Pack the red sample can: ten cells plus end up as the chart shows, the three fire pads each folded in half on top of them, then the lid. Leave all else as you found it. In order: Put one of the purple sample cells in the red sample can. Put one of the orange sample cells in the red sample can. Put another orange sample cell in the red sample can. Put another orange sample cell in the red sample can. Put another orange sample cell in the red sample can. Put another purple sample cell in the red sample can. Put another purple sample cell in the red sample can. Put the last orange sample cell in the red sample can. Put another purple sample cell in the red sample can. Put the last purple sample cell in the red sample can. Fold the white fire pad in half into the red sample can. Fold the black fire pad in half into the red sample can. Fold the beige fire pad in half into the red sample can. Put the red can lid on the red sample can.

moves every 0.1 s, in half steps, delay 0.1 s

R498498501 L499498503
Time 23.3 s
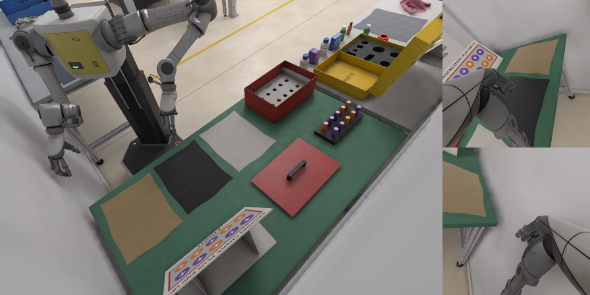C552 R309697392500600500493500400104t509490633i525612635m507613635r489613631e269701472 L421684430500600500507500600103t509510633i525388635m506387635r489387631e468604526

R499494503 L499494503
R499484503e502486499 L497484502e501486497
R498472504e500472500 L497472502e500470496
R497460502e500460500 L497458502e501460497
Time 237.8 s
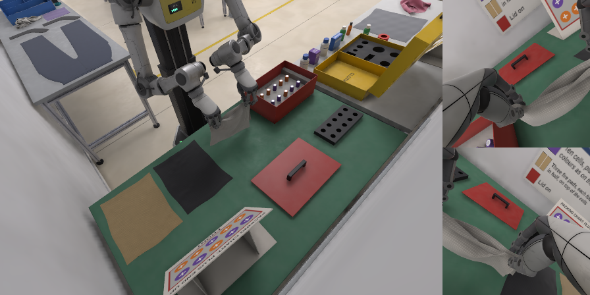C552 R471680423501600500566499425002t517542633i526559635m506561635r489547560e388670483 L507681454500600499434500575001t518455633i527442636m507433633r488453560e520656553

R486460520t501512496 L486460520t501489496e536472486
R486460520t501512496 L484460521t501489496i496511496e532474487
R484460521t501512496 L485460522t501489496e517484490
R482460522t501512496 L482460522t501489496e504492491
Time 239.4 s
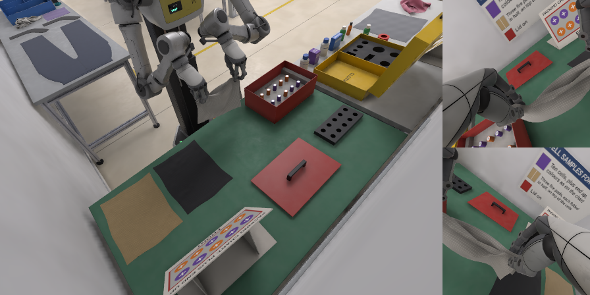C552 R461656434501600500566500425002t517542633i526559635m506561635r489547560e390669479 L497656466500600500434500575001t518454633i527442637m507433633r488453560e528647547

Rt501512496 Lt501489496
Rt501512496 Lt501489496
Rt501512496 Lt501489496
Rt501512496 Lt501489496
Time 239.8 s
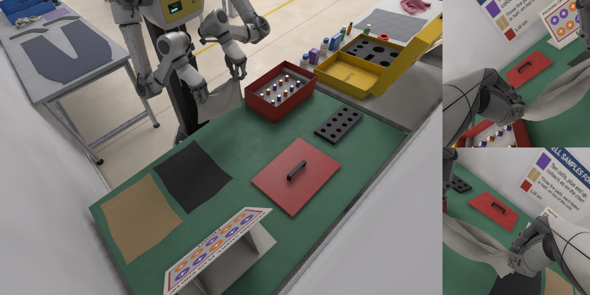C552 R461656434500600500566500425002t517542633i526559635m506561635r489547560e390668479 L497657466500600500434500575001t518454633i527442637m507433633r488453560e528647547

Rt501512496 Lt501489496
Rt501512496 Lt501489496
Rt501512496 Lt501489496
Rt501512496 Lt501489496
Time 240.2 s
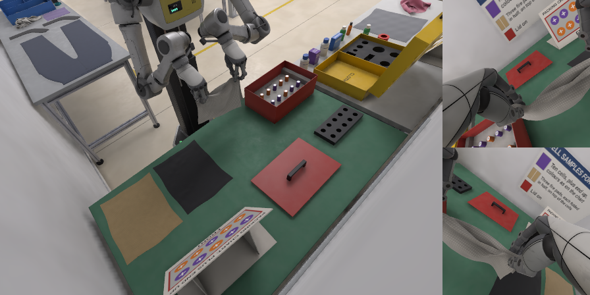C552 R461656434500600500566500425002t517542633i526559635m506561635r489547560e390668479 L497657466500600500434500575001t518454633i527442637m507433633r488453560e528647547

Rt501512496 Lt501489496
Rt501512496 Lt501489496
Rt501512496 Lt501489496
Rt501512496 Lt501489496
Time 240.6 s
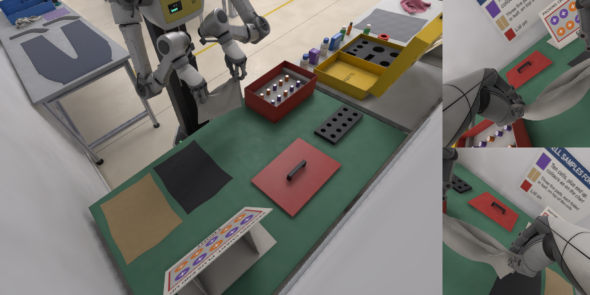C552 R461656434500600500566500425002t517542633i526559635m506561635r489547560e390668479 L497657466500600500434500575001t518454633i527442637m507433633r488453560e528647547

Rt501512496 Lt501489496
Rt501512496 Lt501489496
Rt501512496 Lt501489496
Rt501512496 Lt501489496
Rt501512496 Lt501489496
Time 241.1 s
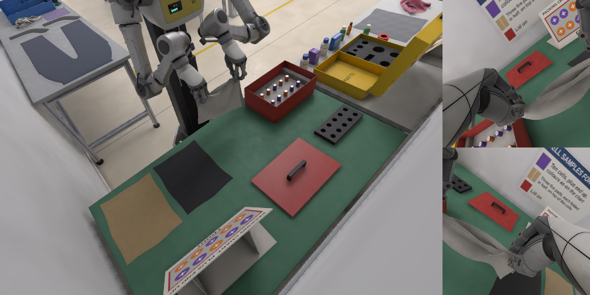C552 R461656434500600500566500425002t517542633i526559635m506561635r489547560e390668479 L497657466500600500434500575001t518454633i527442637m507433633r488453560e528647547

Rt501512496 Lt501489496
Rt501512496 Lt501489496
Rt501512496 Lt501489496
Rt501512496 Lt501489496
Rt501512496 Lt501489496
Rt501512496 Lt501489496
Rt501512496 Lt501489496
Rt501512496 Lt501489496
Rt501512496 Lt501489496
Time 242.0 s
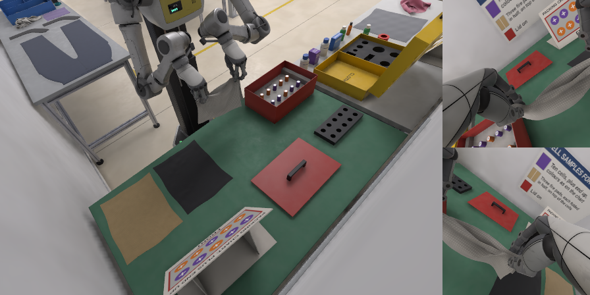C552 R461656434500600500566500425002t517542633i526559635m506561635r489547560e390668479 L497657466500600500434500575001t518454633i527442637m507433633r488453560e528647547

Rt501512496 Lt501489496
Rt501512496 Lt501489496
Rt501512496 Lt501489496
Rt501512496 Lt501489496
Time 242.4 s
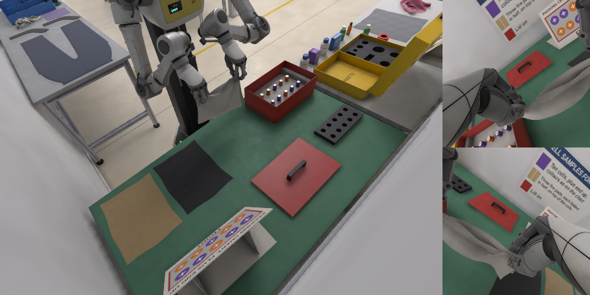C552 R461656434500600500566500425002t517542633i526559635m506561635r489547560e390668479 L497657466500600500434500575001t518454633i527442637m507433633r488453560e528647547

Rt501512496 Lt501489496m500501500
Rt501512496 Lt501489496
Rt501512496 Lt501489496
Rt501512496 Lt501489496i497512496
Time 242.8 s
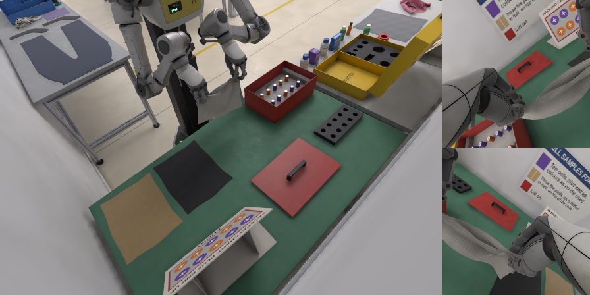C552 R461656434500600500566500425002t517542633i526559635m506561635r489547560e390668479 L497657466500600500434500575000t518454633i527442637m507434633r488453560e528647547

Rt501512496 Lt501489496
Rt501512496 Lt501489496
Rt501512496 Lt501488496
Rt501512496 Lt501488496
Rt501512496 Lt501488496
Rt501512496 Lt501488496i496512496m500501500
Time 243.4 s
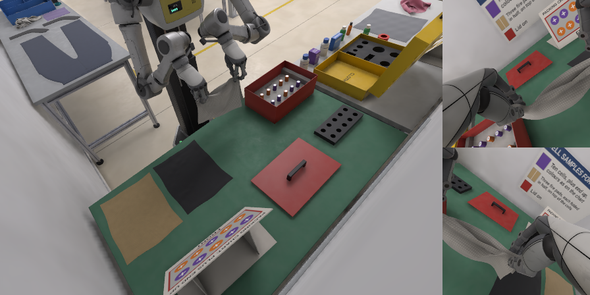C552 R461656434500600500566500425002t517542633i526559635m506561635r489547560e390668479 L497657466500600500434500575000t518454634i527442637m507434633r488453560e528647547

Rt501512496 Lt501488496
R505498504t501512496 L505498504t501488496
R513498506t501512496 L513498506t501486495i497513496m500501500
R526496508t501512496 L524498509t501486495
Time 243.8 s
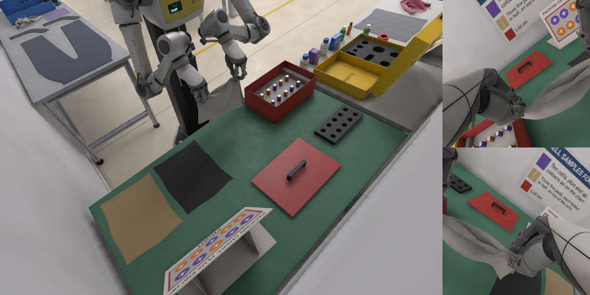C552 R462656434500600500566500425002t517542633i526559635m506561635r489547560e391668479 L498657466500600500434500575000t518455634i527443637m507435633r488453560e529647547

R535496512t501512496 L535498512t501486495
R547498517t501512496 L548498516t501485495m500502500
R557498518t501512496 L557498518t501485495i495512496
R565496521t501512496e546490488 L565498521t501485495e542490541
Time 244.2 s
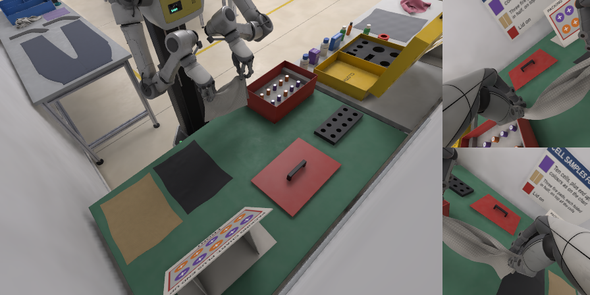C552 R472656437500600500566500425002t517542633i526559635m506561635r489547560e399668478 L508656468500600500434500575000t518455634i528444636m507436633r488453560e534647553

R572496521t501512496e539482471 L573498523t502485494
R576496524t501512496e540482473 L576496524t501485494
R575496522t501512496e542480474 L575496522t501485494
R573496523499500498500t501512496e539476471 L575498522499500498500t501485495
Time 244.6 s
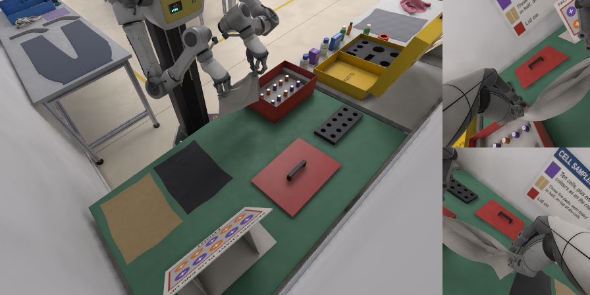C552 R488656441500600500566500425002t517542633i526559635m506561635r489547560e408664473 L524656473500600500434500575000t518454634i528443637m507436633r488453560e543644563

R573496523498500497500t501512496e537472468 L575498522t501485495
R575496522t501512496e539470467 L575496522496500498500t501485495
R575498522498498497500t501512496e541468467 L573496523t501486494m500501499
R575496522t501512496e542466469 L573496523496498498500t501486494
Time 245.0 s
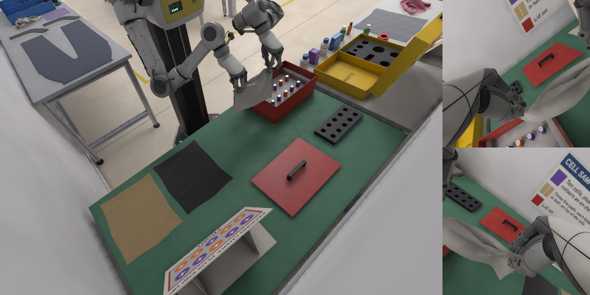C552 R502655445501600499566499425002t517542633i526559635m506561635r489547560e414659468 L538656476501600499435501576000t518454634i528442637m507436634r488453560e549642571

R572496521498500497500t501512496e542466474 L572498521t501486494
R572496521497500495500t501512496e545462474 L573498523496500498500t501485495
R573498523497500495500t501512496e546460476 L573498523495500496500t501485495
R573496523497500495500t501512496e547458478 L575496522t501485495
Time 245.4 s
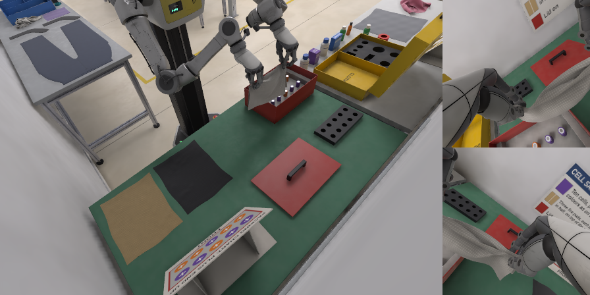C552 R521655450502600496566496425002t517542633i526559635m506561635r489547560e426649461 L557656482503600497434504575000t518454634i528443637m507437633r488453560e555638584

R572496521497500495500t501512496e549456481 L572496521496500498500t501486495
R572496521497500495500t501512496e550450479 L572498521495500496500t501486495
R572496521497498495500t501512496e549444477 L572496521t501486495
R572496521497498495500t501512496e552438478 L572496521495500496500t501486495
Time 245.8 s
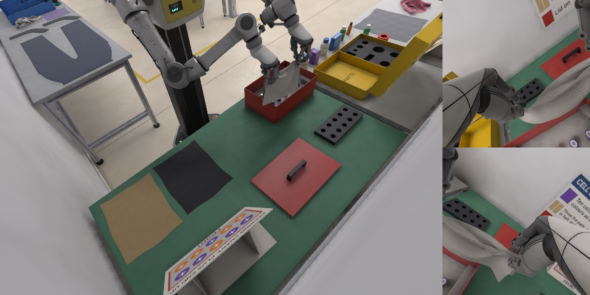C552 R535655454504600494565493425002t517542633i526559635m506561635r489547560e435642458 L571656485504600495434507575000t518454634i528442637m507437633r488453560e558635591

R571496520499500494500t501512496e553446493 L572496521495500496500t501486495
R571496520499500494500t501512496e556462514 L570498522495500496500t501486495
R572496521497500495500t501512496e556470530 L572498521495500496500t501486495
R568508523496500493500t501512496e554478538 L570508522495500496500t501486495
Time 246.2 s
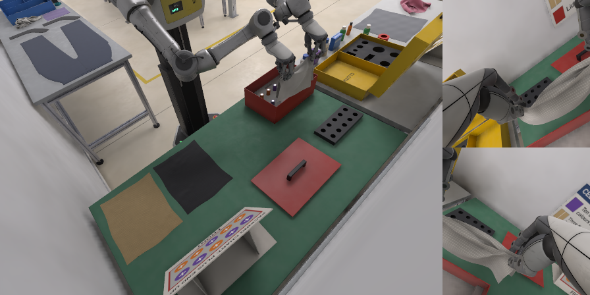C552 R551655458507599492565490425002t517542633i526559635m506561635r489547560e446631457 L588656490507599492435511575000t518454634i528442637m507437633r488453560e560631598

R563522522496500493500t501512496 L563524522495498496500t501486495
R544546516497498495500t501512496 L542546517495498496500t501486495
R523562512497498495500t501512496 L522562510497500495500t501486495
R501574513497500495500t501512496 L500572512497500495500t501486495
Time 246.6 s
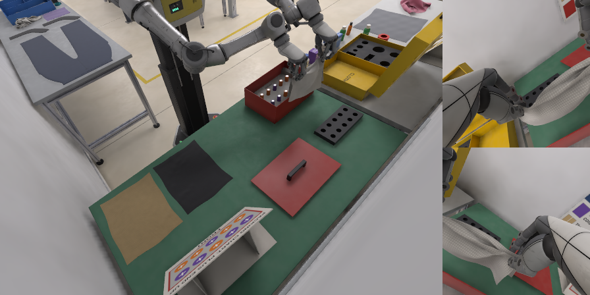C552 R564664462509599489565486426002t517542633i526559635m506561635r489547560e456629466 L601665494509599489435514575000t518454634i528442637m507437633r488453560e559632604

R485572518497500495500t501512496 L484570516495500496500t501486495
R470566528497500495500t501512496e477538513 L471564530495500496500t501486495
R463554540t501512496 L463554540t501486495
R458540544498500497500t501512496 L458540544498500497500t501486495
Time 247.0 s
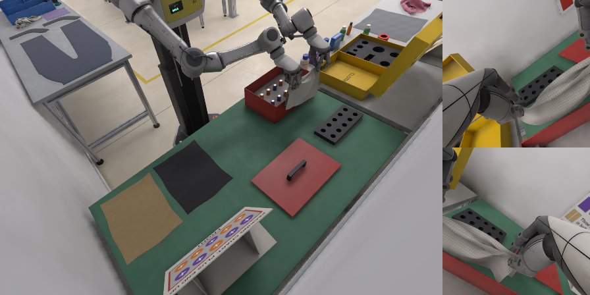C552 R561677467512598487565482426002t517542633i526559635m506561635r489547560e452636469 L597678498511598487435517574000t518454634i528442637m507437633r488453560e553638608

R458528544t501512496 L458528544t501486495
R463520537497500499500t501512496 L463520537497500499500t501486495
R471516530t501512496 L471514530497500499500t501486495
R478512522500500500500t501512496 L478510522t501486495
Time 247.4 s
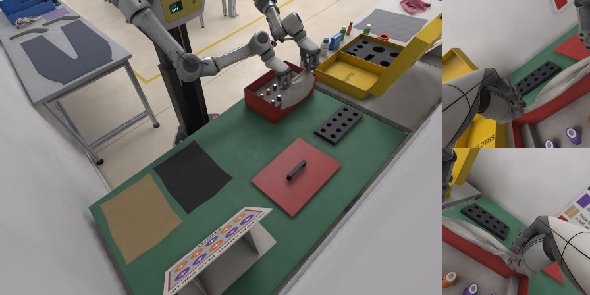C552 R553683476513598485564480426002t517542633i526559635m506561635r489547560e445644472 L589684507513598485435520574000t518454634i528442637m507437633r488453560e545644620

R486506515t501512496 L486506515t501486495
R491502508500500500500t501512496 L492502507t501486495
Rt501512496 L495500503t501486495
Rt501512496 Lt501486495
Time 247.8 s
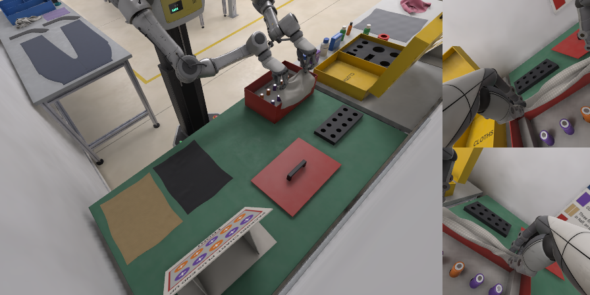C552 R551685478514598485564480426002t517542633i526559635m506561635r489547560e444646473 L587685509513598485436520574000t518454634i528442637m507437633r488453560e544645622

Rt501512496 Lt501486495
Rt501512496 Lt501486495
Rt501512496 Lt501486495
Rt501512496 Lt501486495
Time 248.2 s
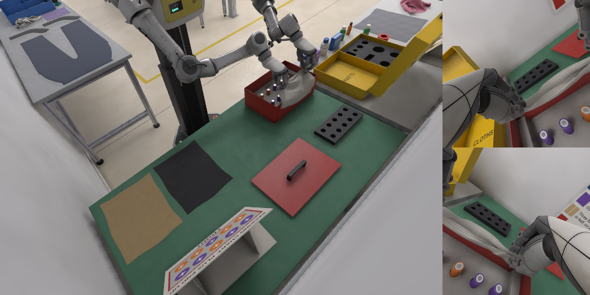C552 R551685478513598485564480426002t517542633i526559635m506561635r489547560e444646473 L587686509513598485435520574000t518454634i528442637m507437633r488453560e544645622

R495496498t501512496 L495496498t501486495
Rt501512496e503494494 Lt501486495
Rt501512496 Lt501486495
Rt501512496 L497498499t501486495
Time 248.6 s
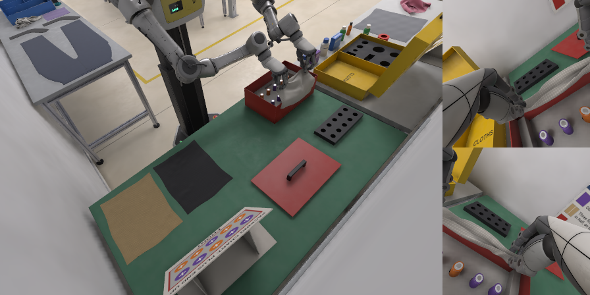C552 R551684478514598485564480426002t517542633i526559635m506561635r489547560e444646472 L587685509513598485435520574000t518454634i528442637m507437633r488453560e544645622

Rt501512496 Lt501486495
Rt501512496 Lt501486495
Rt501512496 Lt501486495
R496498500t501512496 L495498503t501486495
R493500504t501512496 L491500505t501486495
R489502509t501512496 L489502509t501486495
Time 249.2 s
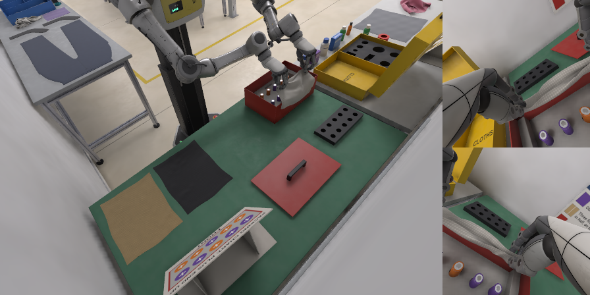C552 R551684478513598485564480426002t517542633i526559635m506561635r489547560e444645472 L587685509513598485436520574000t518454634i528442637m507437633r488453560e543645622

R483506514t501512496 L483504514t501486495
R479508516t501512496 L479506519t501486495e493500516
R476508518t501512496 L475508521t501486495
R477510520t501512496 L475510521t501486495
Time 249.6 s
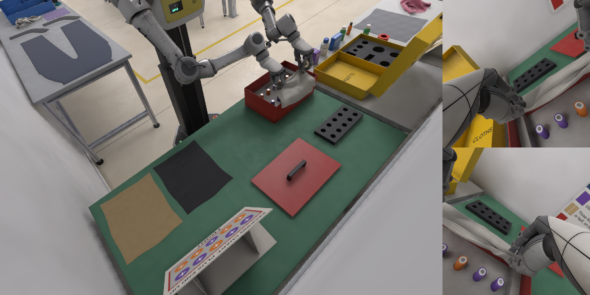C552 R547686481514598485564480426002t517542633i526559635m506561635r489547560e441648473 L583687513513598485435520574000t518454634i528442637m507437633r488453560e541646626

R477512520t501512496 L475512521t501486495
R478512522t501512496 L476512523t501486495
R476514523t501511496 L476512523t501486495
R477514520t501511496e491508505 L475514521t501486495
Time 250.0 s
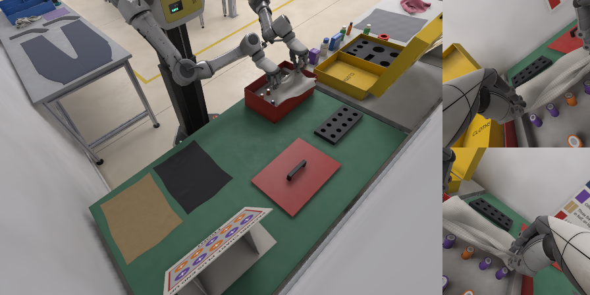C552 R544689485514598485564480426002t517542633i526559635m506561635r489547560e439651474 L579690517513598485435520574000t518454634i528442637m507437633r488453560e538647630

R479516519t501512496e490508503 L476514523t501486495
R477516520t501512496e491510508 L476514523t501486495
R478516522t501512496e490512510 L478514522t501486495
R480514521t501511496e492510509 L477514520t501486495
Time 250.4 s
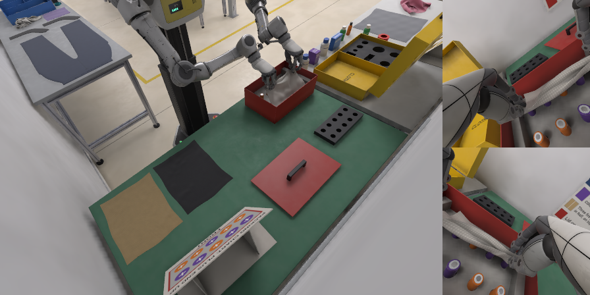C552 R539693490514598485564480426002t517542633i526559635m506561635r489547560e436654476 L574693522513598485436520574000t518454634i528442637m507437633r488453560e532648636

R480518521t501511496 L477516520t501486495
R480518518t501512496 L478516522t501486495
R482514517t501512496 L481514520t501486495
R485512513t501512496 L484512516t501486495
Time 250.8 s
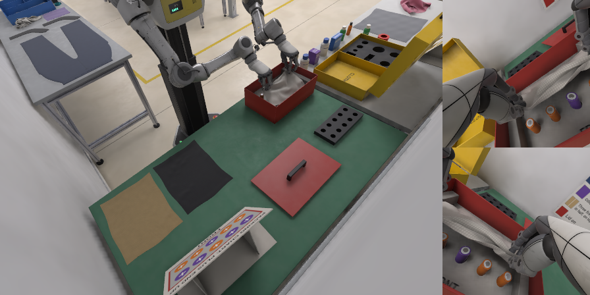C552 R535696493514598485564480426002t517542633i526559635m506561635r489547560e434656477 L571697526513598485436520574000t518454634i528442637m507436633r488453560e528649639

R488508511t501512496 L488508511t501486495
R492504507t501512496 L491506508t501486495
Rt501512496 Lt501486495
R496500500t501512496 Lt501486495
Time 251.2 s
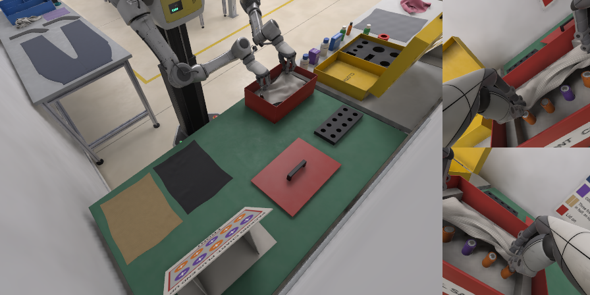C552 R533698496513598485564480426002t517541633i526560636m506560635r489547560e432657479 L568699528513598485435520574000t518454634i528442637m507436633r488453560e525650641

Rt501512496 Lt501486495
Rt501512496 Lt501486495
Rt501512496 Lt501486495
Rt501512496 Lt501486494
Rt501512496 Lt501486494
R496498500501500502500t501512496 L497498502503500501500t501486495
R494500501505500504500t501512496 L496500505505500504500t501486495
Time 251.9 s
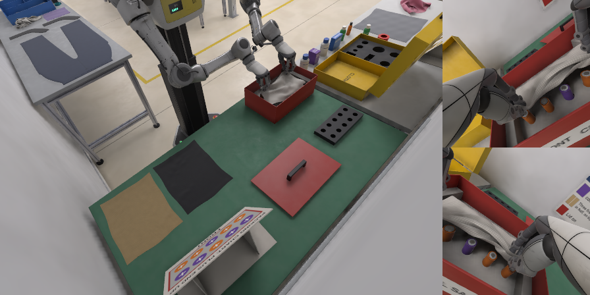C552 R533699496513598485564480426002t517541633i526560636m506560635r489547560e432657479 L568699529513598485435520574000t518454634i528442637m507437633r488453560e525650641

R494502501507500505500t501512496 L495502507507500505500t501486495
R492504502508500507500t501512496 L495502507508500507500t501486495
R491502500508500507500t501512496 L495500507508500507500t501486495
R492500502506500506500t501512496 L494500506506500506500t501486495
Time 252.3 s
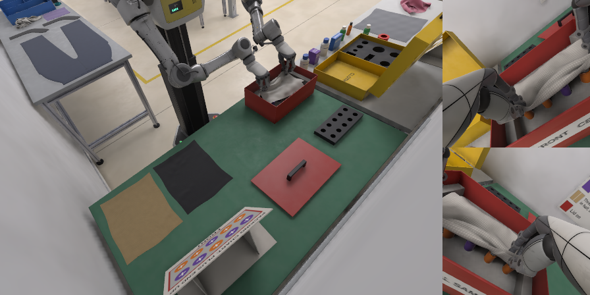C552 R532700496509599491565487425002t517541634i525559635m506560635r489547560e432657479 L568700530508599490435513575000t518454634i528442637m507437633r488453560e528648640

R494500501t501512496 Lt501486495
Rt501512496 Lt501486495
Rt501512496 Lt501486495
Rt501512496 Lt501486494
Rt501512496 Lt501486494
Rt501512496 Lt501486495m500501500
R497498499t500507497i499496498m500497498r500499502 Lt500492497i496508497m500499501r501501502
Rt499498500i500504500m501504500r500498506 Lt499504499i499495500m500496502r501502506
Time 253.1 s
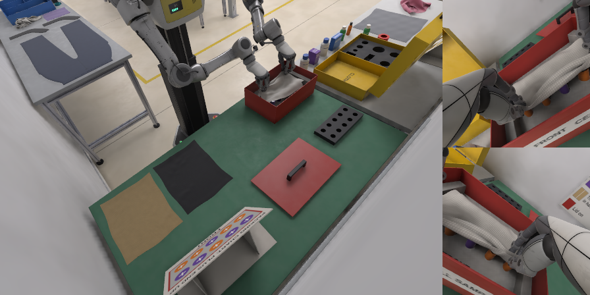C552 R532700496507599492565490425002t517541634i526559635m506560635r489547560e432658479 L567700531507599492434510575000t518454634i528442637m507437633r488453560e530647640

Rt498490501i500510500m501509501r500498507 Lt498514500i498492498m500493502r500502506
Rt498489501i500511500m500510501r500499506 Lt497516500i499490498r500501506
Rr500499506 Li499489499r500501506
Lt499505500i499494500
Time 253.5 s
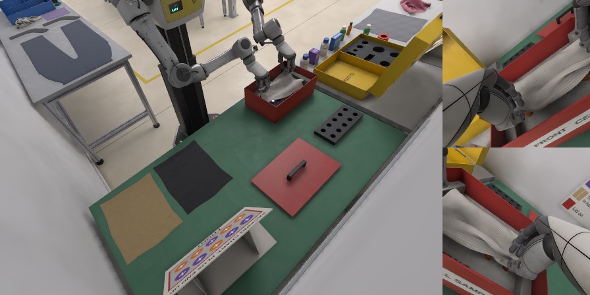C552 R532700496507599492565490425021t516532634i525569635m507569635r489544568e432657479 L567700531507599492434510575019t516467634i526434635m507430635r489456568e530647640

Rt500499500
hold
hold
hold
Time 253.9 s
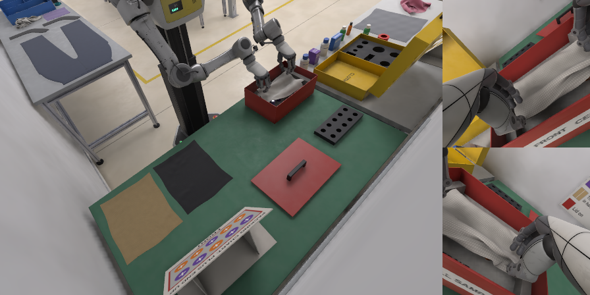C552 R532700496507599492565490425025t515530634i525571635m506571635r489544571e432657479 L567700531507599492434510575024t515470634i525429635m507430635r489456571e530647640

hold
hold
hold
hold
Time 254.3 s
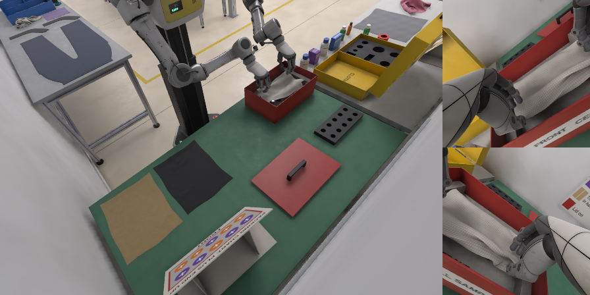C552 R532700496507599492565490425025t515530634i525571635m506571635r489544572e432657479 L567700531507599492434510575024t515470634i525429635m507430635r489456571e530647640

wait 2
R497496499 L498496501
R496492500502500499500 L498492501
R495486503503500501500 L497486502503500501500
R493480504e508494493 L496480500e520484498
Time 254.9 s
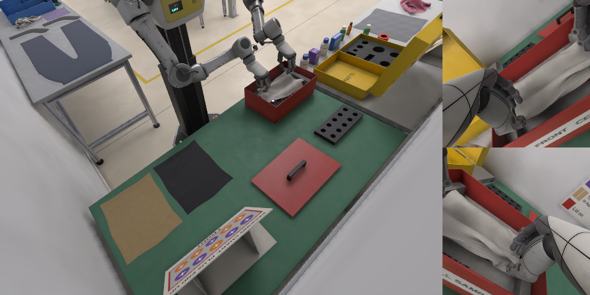C552 R531699497507600493565490425025t515530634i525571635m506571635r489544572e432657479 L567699531506600493434510575024t515470634i525429635m507430635r489456571e531647640

R494470506501500502500 L496474500503500501500
R494466506504500502500 L497468502504500502500
R492464507504500502500 L497464502
R491464505504500502500 L495464503504500502500
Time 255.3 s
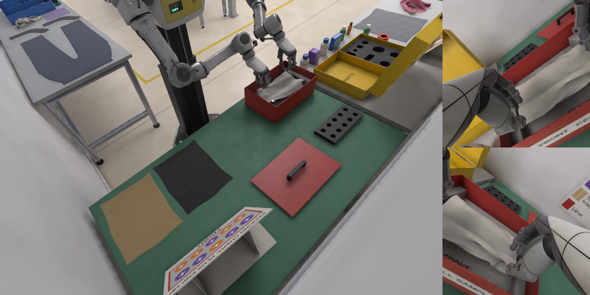C552 R531693498506600495565493425025t515530634i525571635m506571635r489544572e433657478 L567694531505600494434508575024t515470634i525429635m507430635r489456571e534644641

R492464507505500504500 L493464504505500504500
R492464507503500505500 L493464504505500504500
R492466507502500503500 L495464503505500504500
R491464508504500502500e513490495 L495464503
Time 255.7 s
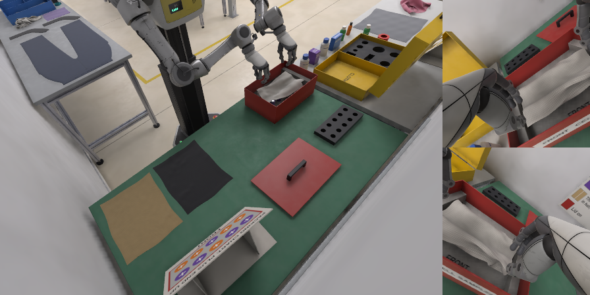C552 R529686499503600497566496425025t515530634i525571635m506571635r489544572e434656478 L566687532502600497434504575024t515470634i525429635m507430635r489456571e538640641

R490466506504500502500 L495466503504502502500
R491470505502500503500 L493470504
R494476506 L493476504503500501500
R496482505501500502500 L495482503501500502500
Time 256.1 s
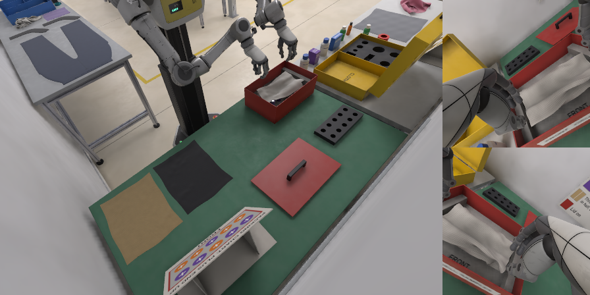C552 R528680500501600500566499425025t515530634i525571635m506571635r489544572e436654477 L565681533501600499435501576024t515470634i525429635m507430635r489456571e542636641

L498490501501500502500
hold
hold
hold
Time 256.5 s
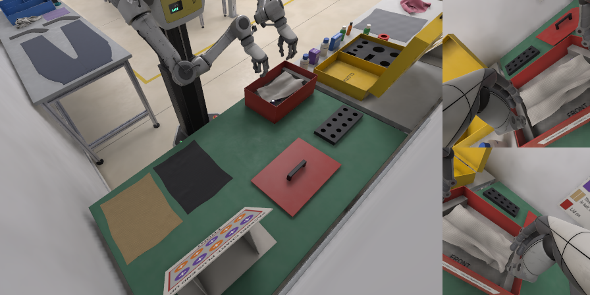C552 R528678501500600500566500424025t515530634i525571635m506571635r489544572e437654478 L565679533500600500434500575024t515470634i525429635m507430635r489456571e543634641

hold
B500494500
B500482500
B501467500
B501455500
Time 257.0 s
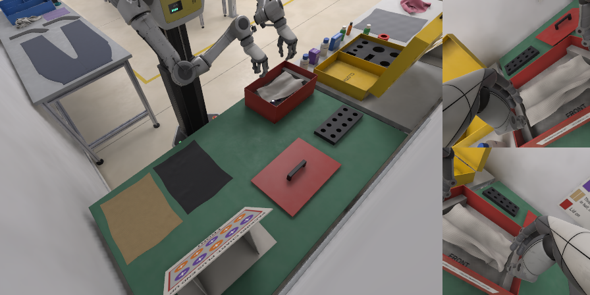C552 R526678500500600499566500424025t515530634i525571635m506571635r489544572e435654476 L564680532499600500434500575024t515470634i525429635m507430635r489456571e540634639

B501446500
B501441500
B501438500
L501500506 B500439500
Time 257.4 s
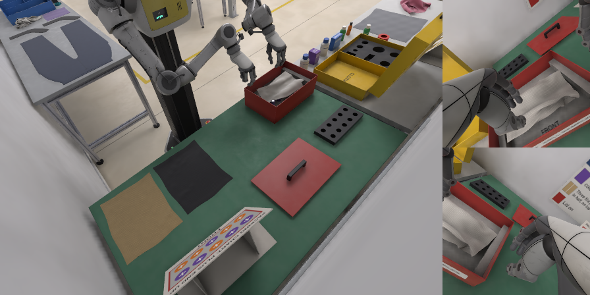C552 R508678483500600500565500424025t515530634i525571635m506571635r489544572e418654461 L546679515500600500434500576024t515470634i525429635m507430635r489456571e524635623

B500445500
B501453499
B501463499
B500477500
